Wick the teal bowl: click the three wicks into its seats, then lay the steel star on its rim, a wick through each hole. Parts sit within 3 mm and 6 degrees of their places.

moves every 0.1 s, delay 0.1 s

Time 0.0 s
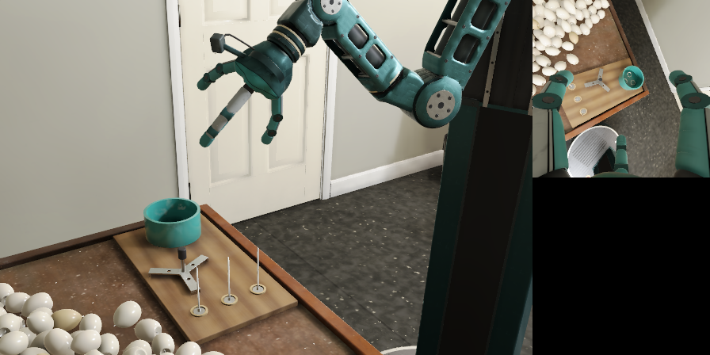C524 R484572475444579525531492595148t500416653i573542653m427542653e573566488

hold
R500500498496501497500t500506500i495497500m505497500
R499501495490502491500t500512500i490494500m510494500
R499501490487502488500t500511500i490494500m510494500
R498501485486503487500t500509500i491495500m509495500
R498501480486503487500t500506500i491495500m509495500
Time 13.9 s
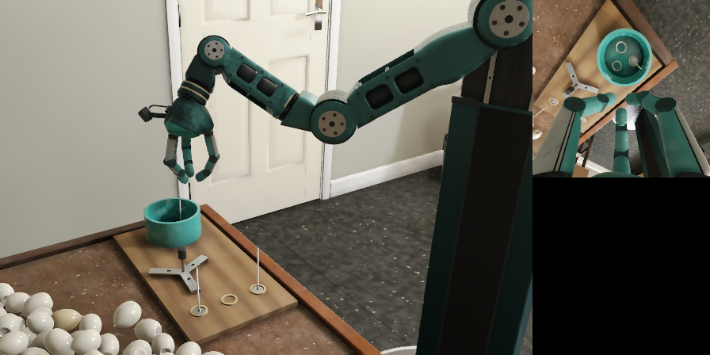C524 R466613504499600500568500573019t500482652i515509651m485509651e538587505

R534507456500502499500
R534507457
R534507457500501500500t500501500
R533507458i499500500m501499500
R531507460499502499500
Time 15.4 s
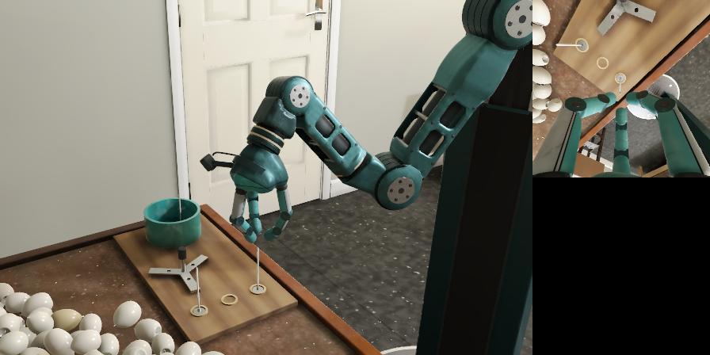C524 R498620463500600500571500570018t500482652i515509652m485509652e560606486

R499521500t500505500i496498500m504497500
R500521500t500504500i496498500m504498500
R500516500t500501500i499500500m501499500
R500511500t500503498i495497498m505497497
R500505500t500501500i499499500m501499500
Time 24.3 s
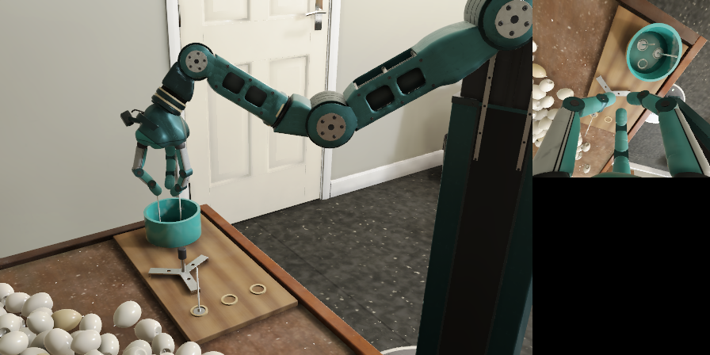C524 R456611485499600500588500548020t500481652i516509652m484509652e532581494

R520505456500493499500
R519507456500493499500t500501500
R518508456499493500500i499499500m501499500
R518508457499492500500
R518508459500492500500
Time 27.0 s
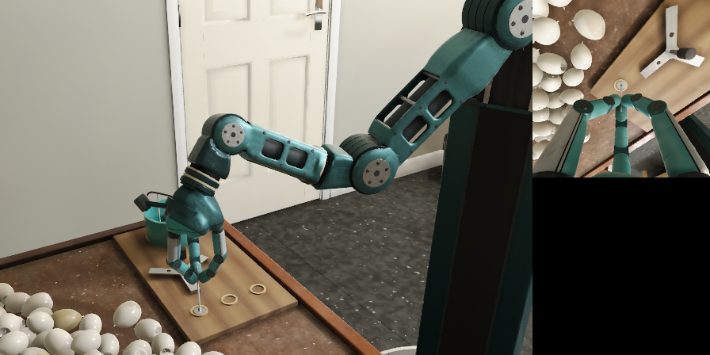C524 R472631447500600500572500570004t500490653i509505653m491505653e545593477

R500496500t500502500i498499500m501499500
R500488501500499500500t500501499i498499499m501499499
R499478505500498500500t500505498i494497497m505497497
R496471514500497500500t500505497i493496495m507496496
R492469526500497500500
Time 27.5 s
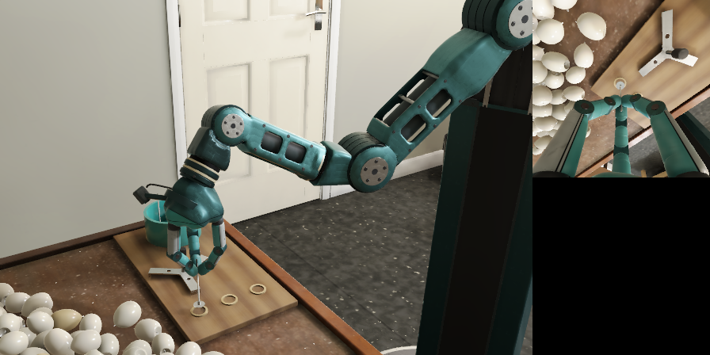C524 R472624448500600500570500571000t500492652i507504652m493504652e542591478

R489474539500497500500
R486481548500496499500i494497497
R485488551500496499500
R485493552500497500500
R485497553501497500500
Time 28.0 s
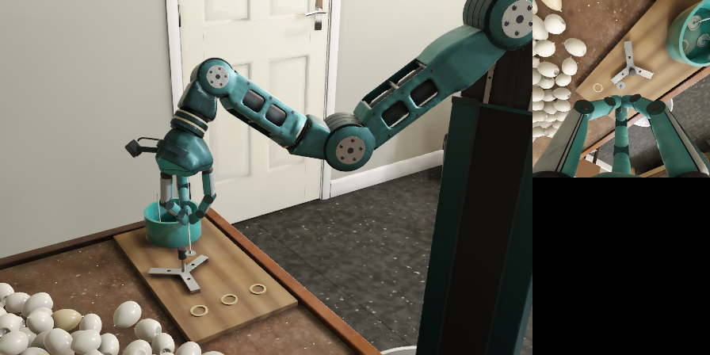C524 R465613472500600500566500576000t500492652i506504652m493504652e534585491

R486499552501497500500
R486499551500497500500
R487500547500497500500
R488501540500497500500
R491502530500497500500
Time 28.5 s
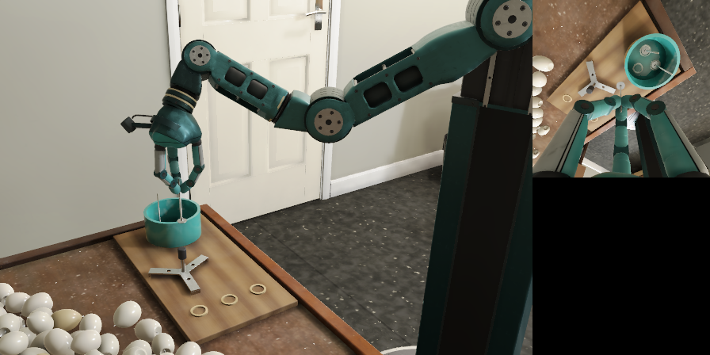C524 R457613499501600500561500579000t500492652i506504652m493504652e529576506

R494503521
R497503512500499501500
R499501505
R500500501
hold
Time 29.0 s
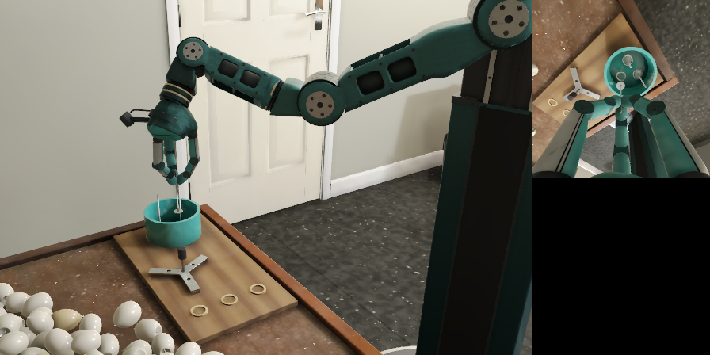C524 R455614508500600500559501581000t500492652i506504652m493504652e528573509

hold
R499508499501500500500
R499517499
R500523499501500500500
R500525499501500501500
R500523499
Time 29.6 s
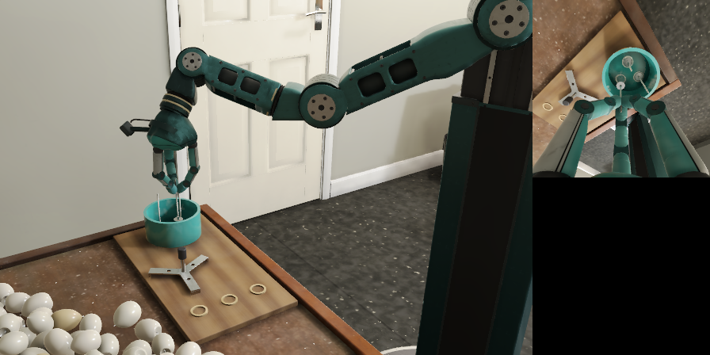C524 R454621507500600501559499581000t500492652i506504652m493504652e529575509

R500518500
R500511500
R501507500
hold
R500501500501500500500
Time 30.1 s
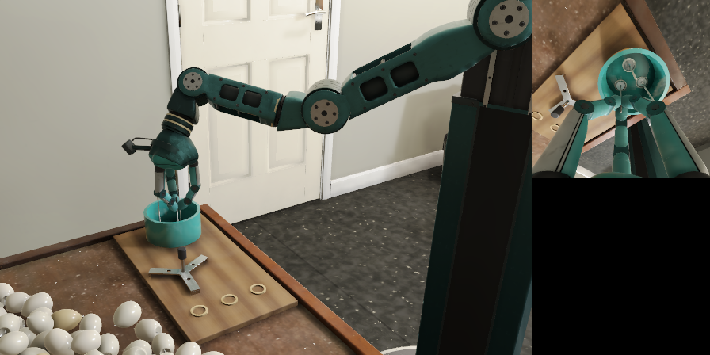C524 R455629507499600501559500581000t500492652i506504652m493504652e530577508

hold
R500500500
Rt500503499i496497498m504497498
R500501500t500501499i499499499m501499499
Rt500499500i501500500m499500500
Rt500499500i501501500m499501500
R500500500t500498500i502501500m498501500
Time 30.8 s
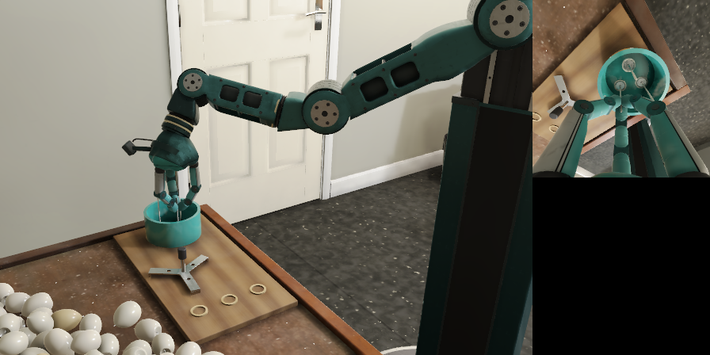C524 R454629507499600502559499581001t500491652i508504652m492505652e530576508

Rt500497500i502501500m498501500
R500497500t500495500i505503500m496503500
R500485500499500500500i505503500m496503500
R499475500498500499500t500497500
R499481500m498501501
R500493500
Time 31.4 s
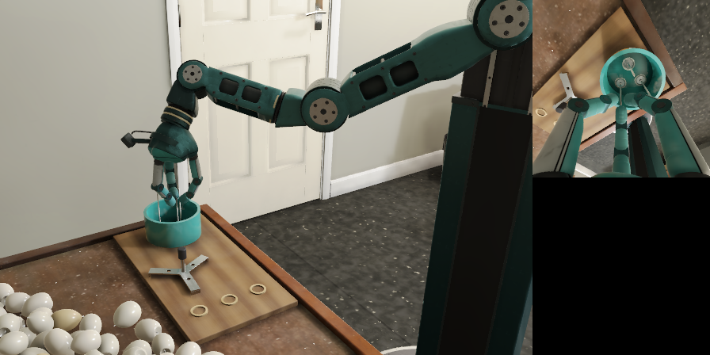C524 R454622507500600500559500581013t500485652i513507652m488507652e529574509

hold
Rm499500500
Rt500511498i491495498m509495497
Rt500514496i487492493m514492492
Ri487492492m514492492
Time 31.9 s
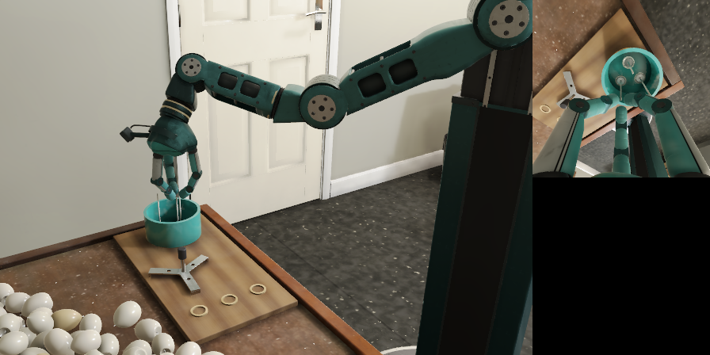C524 R454622507500600500559500581000t500493651i508504651m493504650e529574509

Ri490494493
Ri491495494
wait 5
R500505500
R500509500
R501513500
R501514500t500506497i492495495m508495494
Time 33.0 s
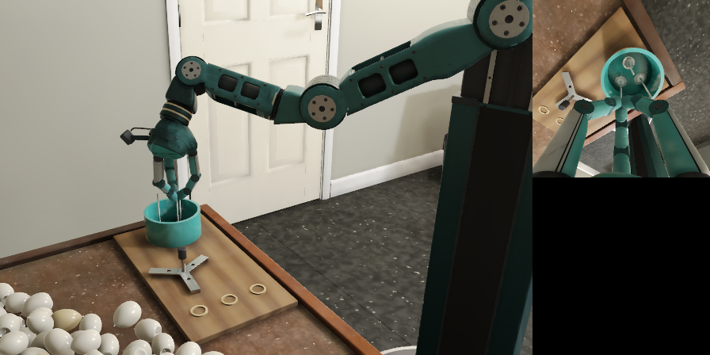C524 R454624507500600500559500581000t500495650i505503648m496502648e529574509

R502514499t500508496i488493491m512493491
Rt500511495i487492490
Rt500514493m513493490
R501513501t500516493
R501512501t500512494i491495493m510494493
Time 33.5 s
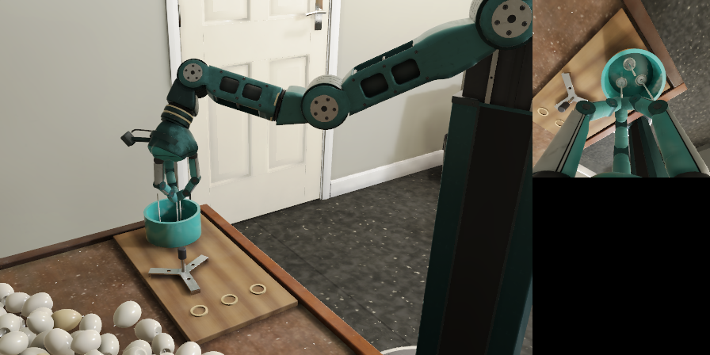C524 R454624507499600500559501581000t500496650i504503648m495503647e529575509

R501505500t500503498i498499498m503498498
R501496500500501499500t500497499i502501500m499501500
R500482497500502499500t500495499i503502500m497502500
R502472491500502500500t500489500i508505502m492505502
R507485474500502500500t500484501i514508503m485509503
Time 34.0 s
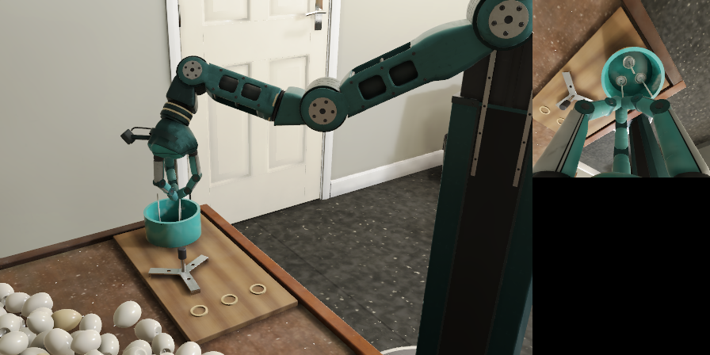C524 R454619506500600500560500580000t500492650i507504648m493504647e529575508

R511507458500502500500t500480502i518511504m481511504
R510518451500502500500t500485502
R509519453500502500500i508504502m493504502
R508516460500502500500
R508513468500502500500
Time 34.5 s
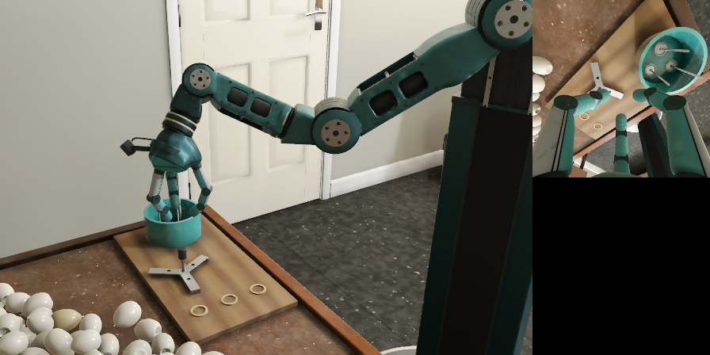C524 R459624484500600501563500577043t500470653i526515652m474515652e535585495

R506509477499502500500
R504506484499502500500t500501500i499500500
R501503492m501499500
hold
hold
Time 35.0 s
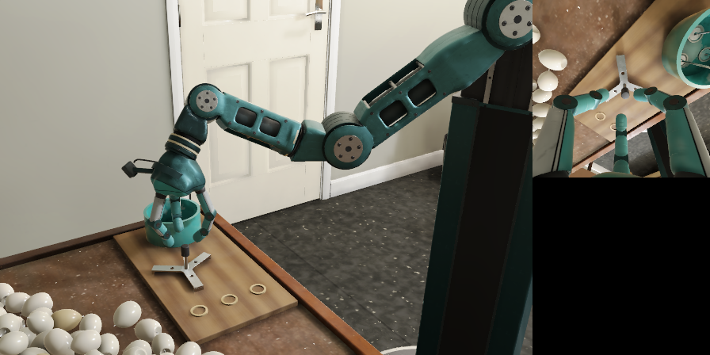C524 R462627474500600500566500576042t500471653i526515652m475515652e537587491

hold
hold
R503498504500503500500
R507497510500506500500
R511498517500508500500
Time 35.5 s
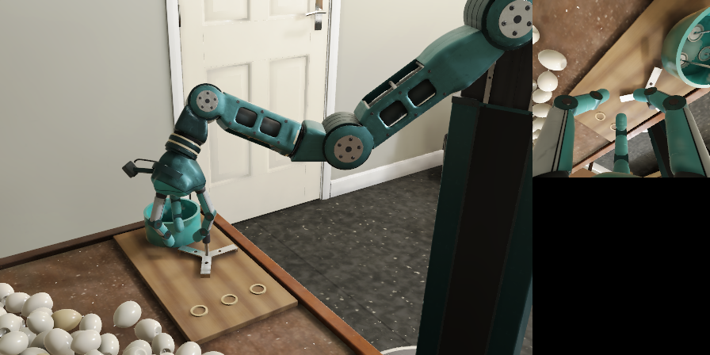C524 R462627476500600500568500574041t500471653i525515652m475514652e538589492

R513500521500509500500
R513502521500510500500
R511502519500511500500
R508501513500509499500
R506501509501507499500
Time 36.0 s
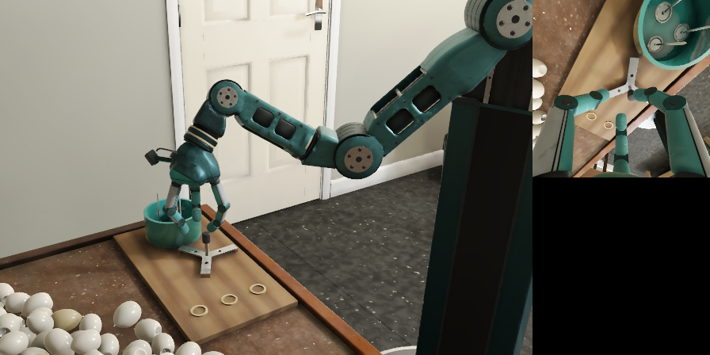C524 R469627486500600499580501560041t500471653i525515652m475514652e544595496

R503501505
R501500502500501500500
hold
hold
R502505501t500503500i498499500m502499500
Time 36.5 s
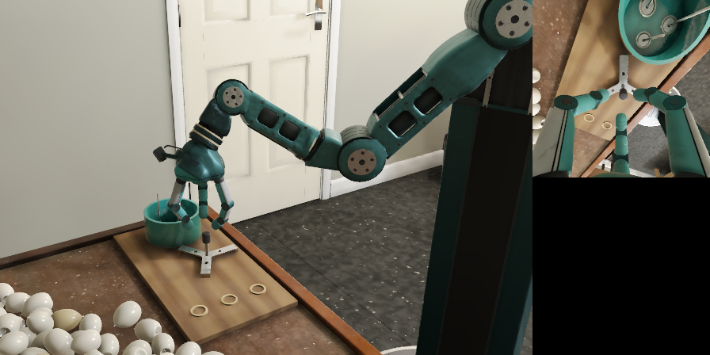C524 R470627488500600500583500556041t500471653i525515652m475514652e545596496

R504511502t500505500i496498500m504498500
R504515502t500506500i496498500
R502517501t500505500i496498500m504498500
R500514500t500505500i496498500m504498500
R500509500t500505500i496498500m504498500
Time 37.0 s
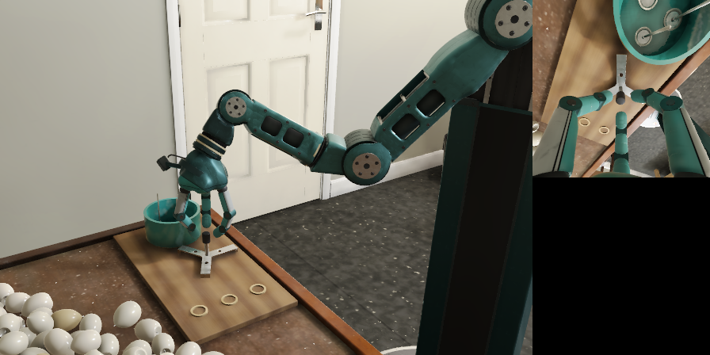C524 R471634489500600500583500556031t500478653i521512652m479512652e548598496

Rt500505500i496497500m504498500
Rt500505500i496497500m504498500
R500500500t500505500i496497500m504498500
Rt500505500i495497500m504498500
Rt500506500i495497500m504498500
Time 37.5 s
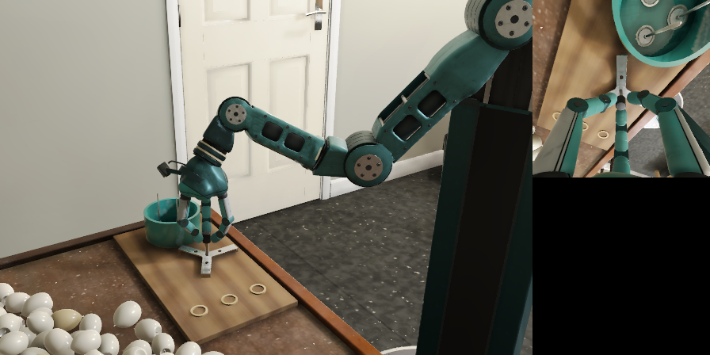C524 R471636489500600500583500556017t500485653i515509653m485509652e548599496

Rt500501500i495497500m504498500
R500495500t500502499i498499499m501499499
R500487500t500507496i492496495m508496495
R499477500500498500500t500512494i487492492m513492492
R499468501500494500500t500514492i484491489m517490490
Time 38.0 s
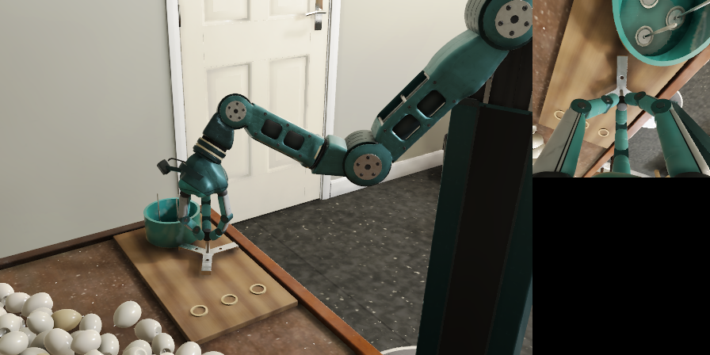C524 R471632489500600500582500557011t500488653i512507652m486508652e547597497

R497461504500491500500i484491490
R494458508500489500500
R486467517500487500500t500512494i485491491
R477482527500487500500
R472491534499487500500
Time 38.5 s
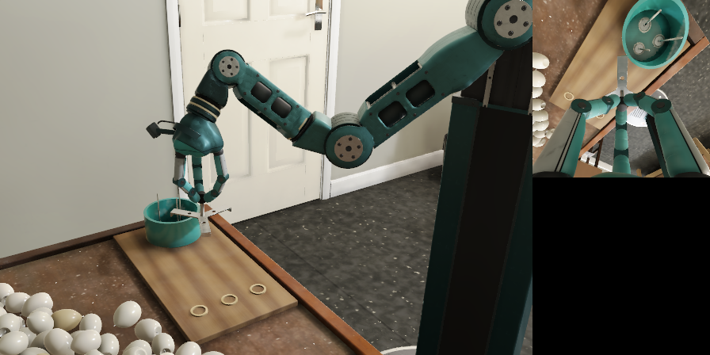C524 R467613494500600500570500572010t500489652i512507652m487508652e535585502

R471494535499487500500
R475495531500487500500
R479496525500487501500
R484498518500489501500
R489499513500491500500
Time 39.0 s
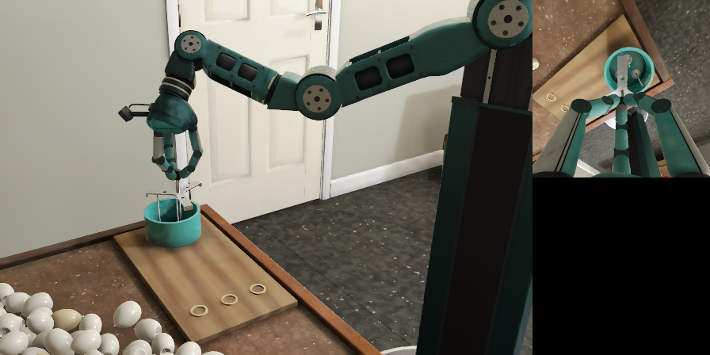C524 R453611511500600499550501586010t500489652i512507652m487508652e524564513

R495499507500494500500
R498499503
hold
hold
R500502499501501500500
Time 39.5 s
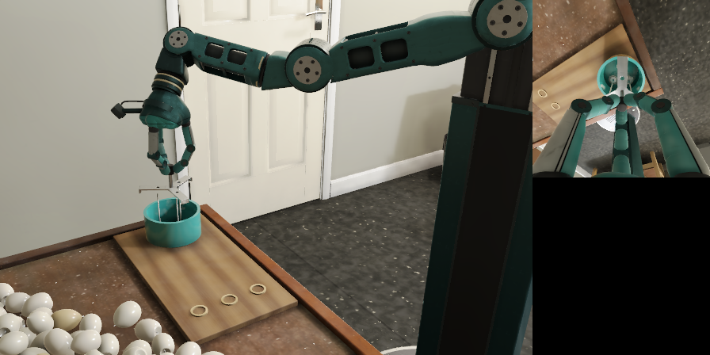C524 R450610513500600499544501590010t500489652i512507652m487508652e522558514

R500505498
R500507498
R500509499
R500515500
R500519500
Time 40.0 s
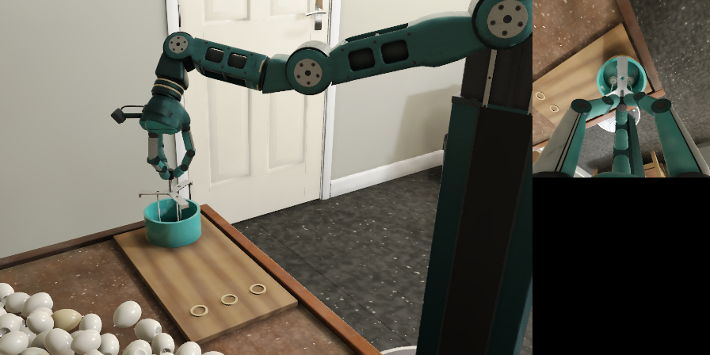C524 R450614513500600500545500589010t500489652i512507652m487508652e523559513

R500518500
R500516500
R500512500
R500506500
R500502500
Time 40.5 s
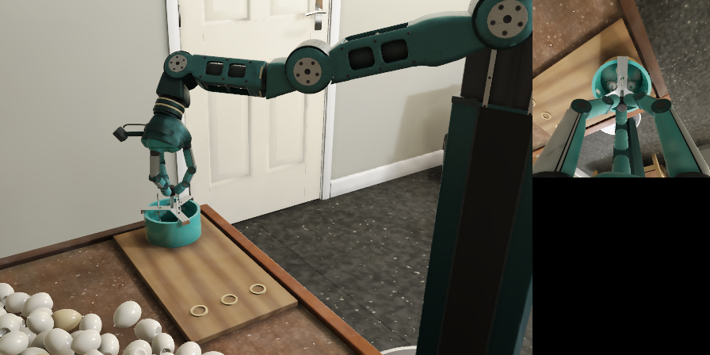C524 R450623513500600500545500589010t500489652i512507652m487508652e522557514

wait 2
Rt500506497i492496496m508495496
R500500500t500499500i499500500m501500500
R500499500i501500500m499500500
R500498500t500499500i501501500m499501500
R500495500t500498499i502501499m498501499
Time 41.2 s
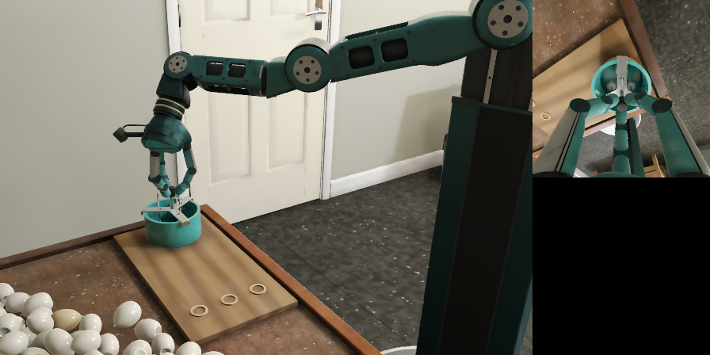C524 R450622513500600500545500589014t500487653i513508652m485509652e522558514

R500490500i502501499m498501499
R501483500501500503500t500490500i507504500m493504500
R502478499501500507500t500485501i512507501m488507501
R507476499501500509500t500482501i515509501m485509501
R512475499501500510500t500482500i517510500m484510500
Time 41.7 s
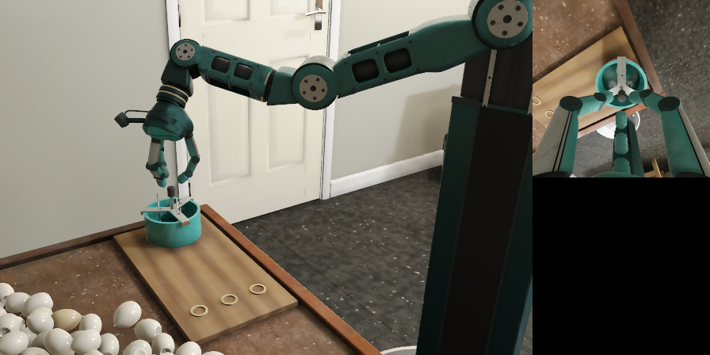C524 R451613513491600501545503590041t500472653i524514653m474515652e527570513

R516476498501500510500t500482500i517510500m483510500
R520479497502500512500t500485500i513508500
R522482497502501514500t500491500m493504500
R519486497501500513500
R515490498501500510500
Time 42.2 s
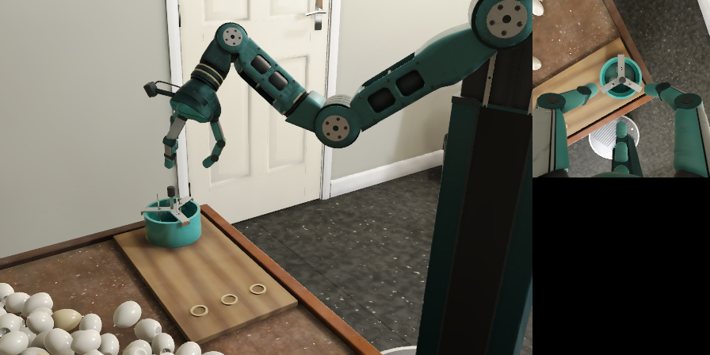C524 R461602511468595504543511589080t500452653i541524653m458524652e539588511

R508495499501500506500
hold
R500500500
hold
hold
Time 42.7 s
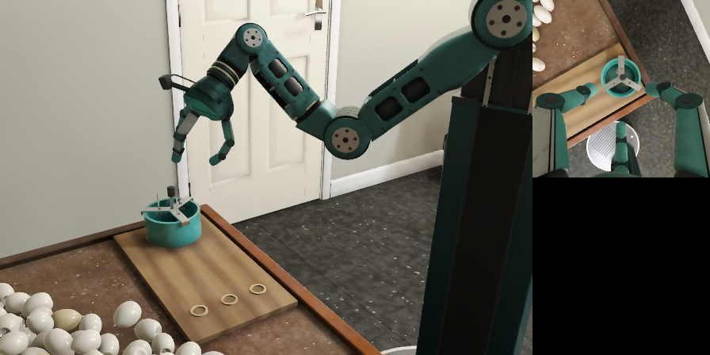C524 R463601511463593505543513590080t500452653i542524653m458524652e542591511

hold
hold
hold
hold
hold
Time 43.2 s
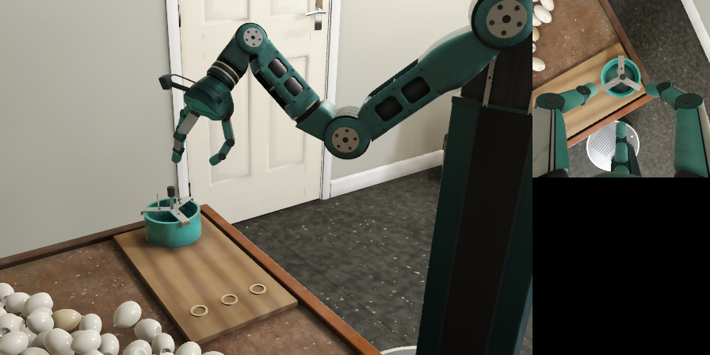C524 R463601511463593505543512590080t500452653i542524653m458524652e542590511

hold
hold
hold
hold
hold
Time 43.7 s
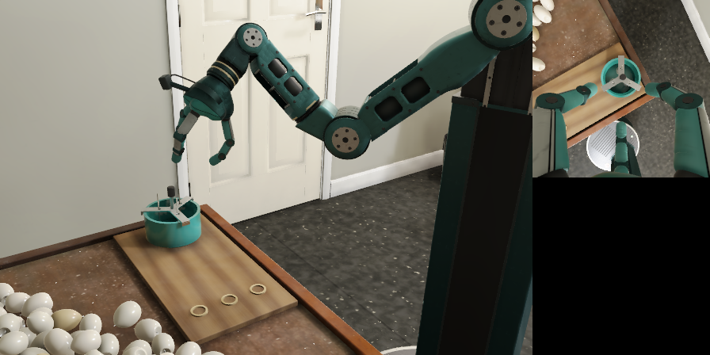C524 R463601511463593505543512590080t500452653i542524653m458524652e542590511

done
